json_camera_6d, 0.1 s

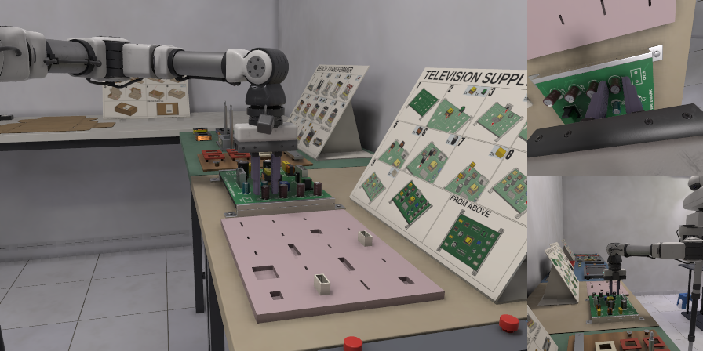R 4 23 844, 0 97 24, -98 5 -22, 23. Base. Camera 279, 0 -97 -25
{"arm": {"position": [0.004, 0.023, 0.844], "rotation": [0.221, 0.238, -0.946, -0.975, 0.052, -0.215], "gripper": 0.023}, "base": [0.000, 0.000, 0.000]}

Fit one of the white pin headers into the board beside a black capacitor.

{"arm": {"position": [0.004, 0.011, 0.840], "rotation": [0.222, 0.238, -0.946, -0.975, 0.052, -0.215], "gripper": 0.029}, "base": [0.000, 0.000, 0.000]}
